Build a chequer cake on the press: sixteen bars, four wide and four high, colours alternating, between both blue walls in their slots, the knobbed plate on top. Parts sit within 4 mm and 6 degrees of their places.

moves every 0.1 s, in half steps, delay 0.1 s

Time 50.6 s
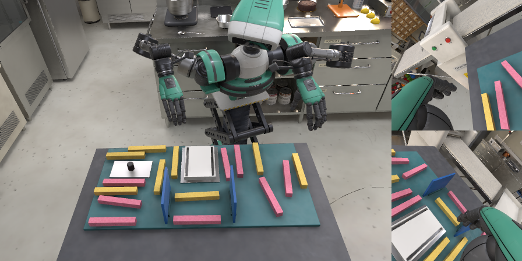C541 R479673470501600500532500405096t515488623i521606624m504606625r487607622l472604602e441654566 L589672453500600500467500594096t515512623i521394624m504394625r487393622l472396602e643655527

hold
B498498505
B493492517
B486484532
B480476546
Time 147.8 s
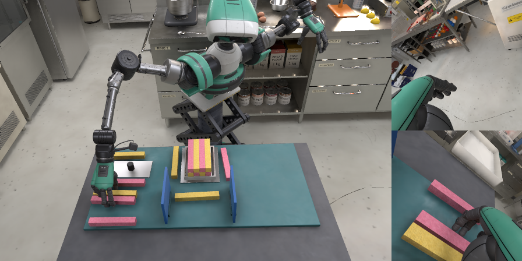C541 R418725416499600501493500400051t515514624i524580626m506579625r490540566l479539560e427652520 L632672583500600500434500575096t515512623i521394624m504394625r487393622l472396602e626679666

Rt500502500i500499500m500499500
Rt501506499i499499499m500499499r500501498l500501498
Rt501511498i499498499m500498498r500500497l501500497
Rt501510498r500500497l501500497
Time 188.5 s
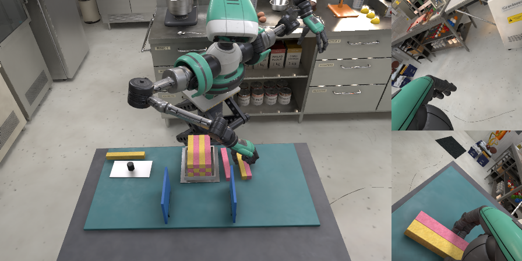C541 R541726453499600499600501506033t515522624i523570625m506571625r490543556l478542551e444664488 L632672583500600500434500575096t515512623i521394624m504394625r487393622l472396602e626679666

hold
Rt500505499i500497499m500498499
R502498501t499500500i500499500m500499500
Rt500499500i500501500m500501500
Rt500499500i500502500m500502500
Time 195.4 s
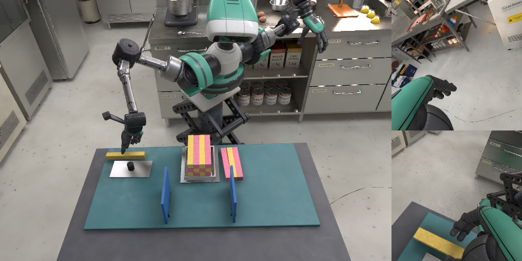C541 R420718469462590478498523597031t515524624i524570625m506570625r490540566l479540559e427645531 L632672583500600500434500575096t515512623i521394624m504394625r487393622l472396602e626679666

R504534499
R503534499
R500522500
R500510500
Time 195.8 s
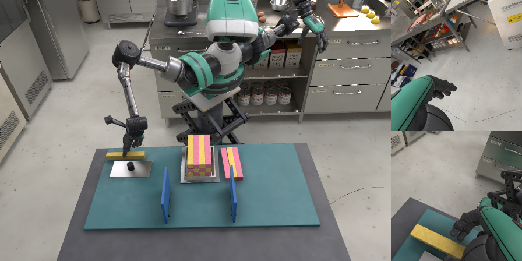C541 R421724469462590478498523597031t515524624i524570625m506570625r490540566l479540559e426647529 L632672583500600500434499575096t515512623i521394624m504394625r487393622l472396602e626679666

hold
R500500500
hold
Rt500503500i500497500m500498500
R500500500t500505500i500495500m500495500
R500502500t500505500i500495500
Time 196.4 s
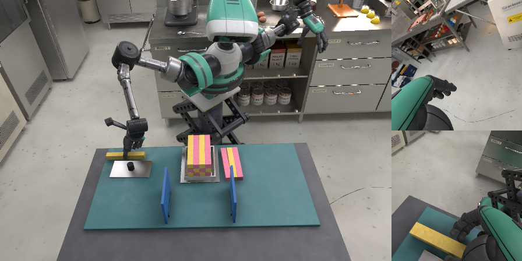C541 R421724469462590478498523597028t515525624i524568626m506569625r490540566l479540559e426647529 L632672583500600500434500575096t515512623i521394624m504394625r487393622l472396602e626679666

Rt500505500i500494500m500495500
Rt500504500i500494500m500495500
Rt500499500i500494500m500501500
Rt500504499i500498499m500499499
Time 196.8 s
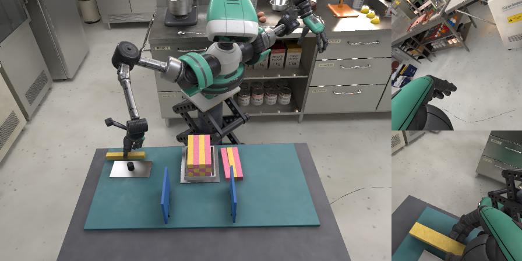C541 R421725469462590478498523597020t515529625i524563626m506564626r490540566l479540559e426647529 L632672583500600500434500575096t515512623i521394624m504394625r487393622l472396602e626679666

Rt501509497i499498498m500498498r500500498l500500498
R500498500t501514496i499497498m500495498r500500497
R504484501500502500500t501512497l500500497
R511468499500504500500i499494499m500495499r500500497
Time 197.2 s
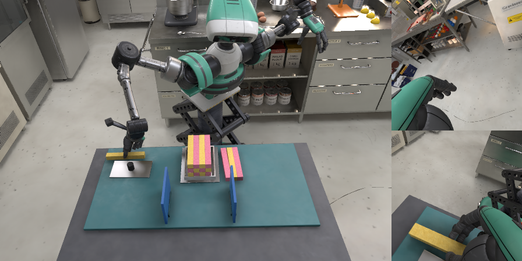C541 R421724469462590478498523597017t515531624i524563625m506564625r490540564l479540558e426647529 L632672583500600500434499575096t515512623i521394624m504394625r487393622l472396602e626679666

R535456497500512500500t501509498r500500497l501501498
R560450493502522501500i499493498m500494498l501501498
R580452489503528499500i499494498r500500497l500501498
R592458485503532499500t501510497i499494498m499494498l500500498e524484453
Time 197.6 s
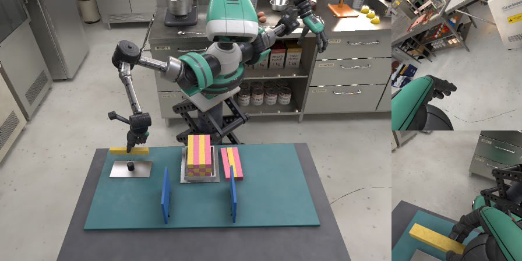C541 R430715468460590483510523597016t515532624i524562625m507563625r490540561l479541555e427646526 L632672583500600500434500575096t515512623i521394624m504394625r487393622l472396602e626679666

R598460485504534499500e533476448
R600460486504536499500r500501497l500500498e538472450
R600462486503536497500e537480454
R600464486503534497500e530494455
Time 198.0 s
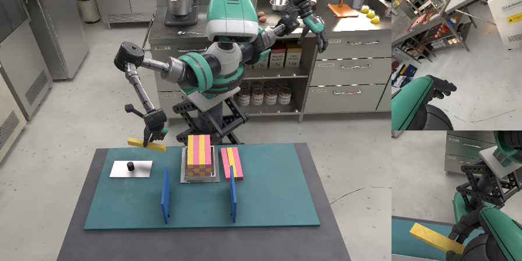C541 R451706466457590496534520592015t515532624i523561625m506562625r490541558l479541553e435641515 L632672583500600500434500575096t515512623i521394624m504394625r487393622l472396602e626678666

R600470486503534497500r500501499l500501499e526502456
R602476486503536497500e528502457
R604486485501538496500e523514453
R605496483501538496500r499501499e523518453
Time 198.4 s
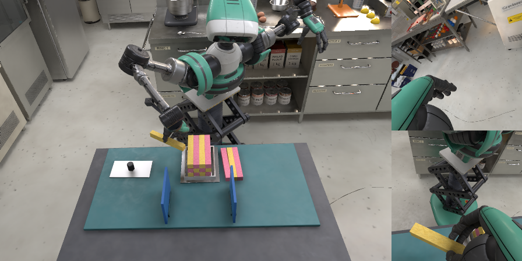C541 R471700463459591507554518582015t515532624i523561625m506562625r490542557l478542552e440641508 L632672583500600500434500575096t515512623i521394624m504394625r487393622l472396602e626679666

R605500483501538496500e531508458
R604502485501538496500
R606500486501540496500e526518460
R606500486501540496500e517534457
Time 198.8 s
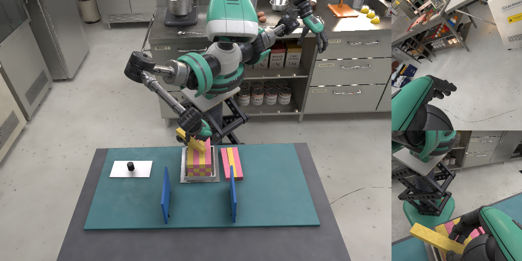C541 R494700460464591519575516565015t515532624i523561625m506562625r490542556l478542551e447643498 L632673583500600500434500575096t515512623i521394624m504394625r487393622l472396602e626679666

R604500485502538494500e516538459
R603504483500538494500e521532463
R603516485500538494500e522530467
R600528486499538496500e521532469
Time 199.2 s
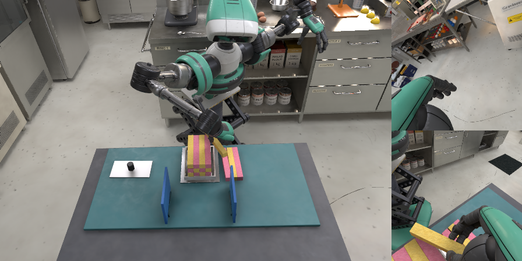C541 R520700457474592530591513539015t515532624i523561625m506562625r490542556l478542551e453650488 L632672583500600500434500575096t515512623i521394624m504394625r487393622l472396602e626678666

R596538486499538496500e523532470
R596542486498536493500e524530472
R593544488498534493500e529520476
R587546488499532496500e532516479
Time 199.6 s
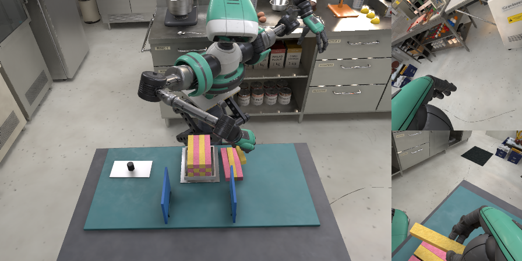C541 R541708455485592536598510514015t515532624i523561625m506562625r490542556l478542551e460655481 L632672583500600500434500575096t515512623i521394624m504394625r487393622l472396602e626678666

R566546491499526496500e522516484
R542540493499518497500e512516489
R520522498e503506497
R504508499499504497500
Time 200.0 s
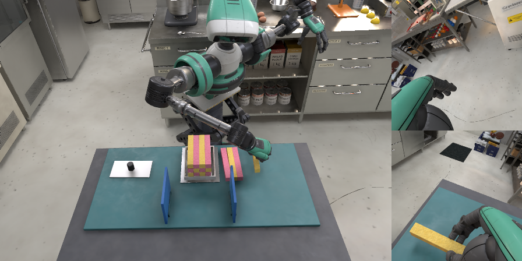C541 R554717453492592538600509498015t515532624i523561625m506562625r490542556l478542551e465658479 L632672583500600500434500575096t515512623i521394624m504394625r487393622l472396602e626679666

R500500500
hold
R500500500498500499500
Rt500510498
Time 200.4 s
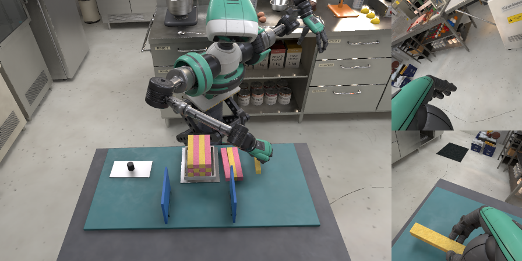C541 R554718453493592538600508497015t515532624i523561625m506562625r490542556l478542551e464658479 L632672583500600500434500575096t515512623i521394624m504394625r487393622l472396602e626679666

R500502500498496499500
R504504499499488497500
R504512499499486497500
R503524499
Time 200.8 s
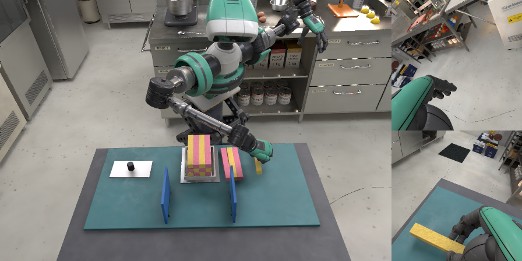C541 R555718453493593536600507502015t514532624i523561625m506562625r490542556l478542551e466659478 L632672583500600500434500575096t515512623i521394624m504394625r487393622l472396602e626679666

R500528500
R500526500
R500520500
hold
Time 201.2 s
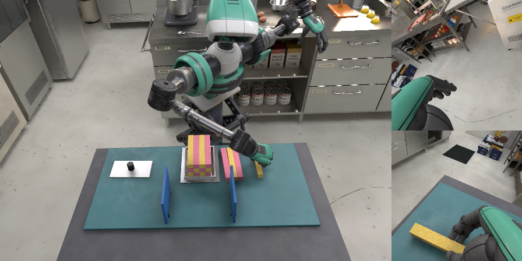C541 R555724453492593536600507504015t514532624i523561625m506562625r490542556l478542551e467660477 L632672583500600500434500575096t515512623i521394624m504394625r487393622l472396602e626679666

hold
hold
Rt500505498i500498499m500497499
R502502501t500499500i500499500m500499500
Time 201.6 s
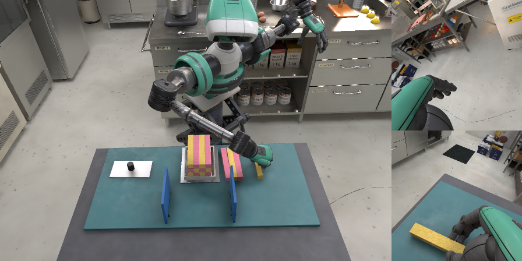C541 R555725453492593536600507504015t514532624i523561625m506562625r490542556l478542551e467660477 L632672583500600500434500575096t515512623i521394624m504394625r487393622l472396602e626679666

Ri500501500m500501500
R500500500t500499500i500502500m500502500
Rt500499500i500503500m500503500
R498500499498500499500t500498500i500503500m500503500e494508500
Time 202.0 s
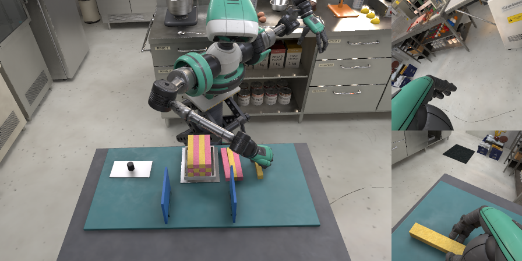C541 R555725453492593536600507504019t514530625i524563625m506564625r490542556l478542551e467660477 L632673583499600500434499575096t515512623i521394624m504394625r487393622l472396602e626679666

R497500501488500498500t500491500i500508500m500508500r500500503l501498502e480512504
R496502505477500494500t500487500i500513500m500513500r500499504l500499503
R498500506471500492500t501483500i500517500m500517500r501497504l501498506
R499502508470498494500t501482500i500518500m500518500r500499505
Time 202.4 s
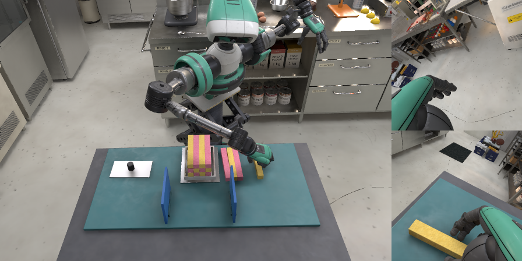C541 R555726453495597522600504503044t514518625i524577625m506577625r490541560l478540554e461662479 L632672583499600500434499575096t515512623i521394624m504394625r487393622l472396602e626679665

R500502506470498494500t501482500i500518500m500518500l500500503
R501502504473500493500t500482500i500517500m500518500r500500504l500500502
R501500503480500497500t500482499i500514500m500518500r500500502l500500502
R504498501487498502500i500508500m500511500r500500502
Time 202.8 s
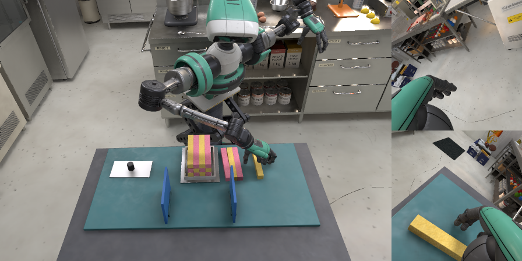C541 R555726453499600503600501503090t515495625i524599626m506600625r490540564l478540558e456662481 L632672583499600500434499575096t515512623i521394624m504394625r487393622l472396602e626679666

R503494497492498510500i500506499r500500502
R499490491495500520500
R492488491498500525500
R485490495500500523500
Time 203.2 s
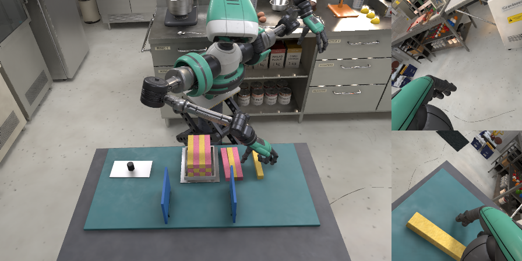C541 R554724452487599499599513504096t515489623i524605625m506605625r490540566l478540559e461657481 L632672583500600500434499575096t515512623i521394624m504394625r487393622l472396602e626679666

R469494498501500515500
R452498498
R444498498
R443498499
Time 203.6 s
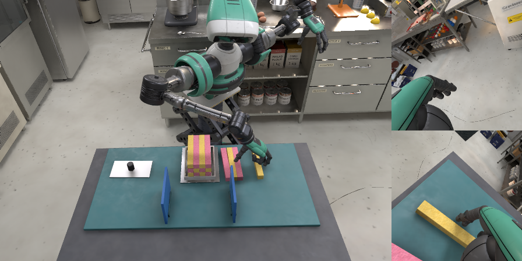C541 R547724451480598499598520504096t515489623i524605625m506605625r490540566l478540559e459657482 L632673583499600500434499575096t515512623i521394624m504394625r487393622l472396602e626679666

R449500500
R454500499500500500500
R456500498
R458502498500500500500
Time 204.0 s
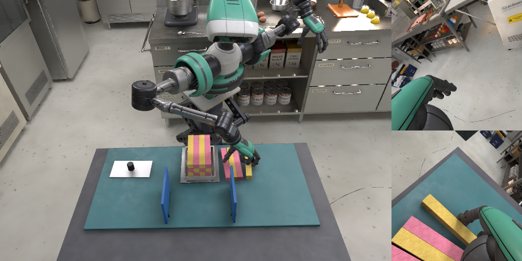C541 R536724451481598499598519504096t515489623i524605624m506605625r490540566l478540559e448665485 L632673583499600500434499575096t515512623i521394624m504394625r487393622l472396602e626679666

R476506502501500492500
R496508507500500481500
R501510509500500475500
R499510510500500475500
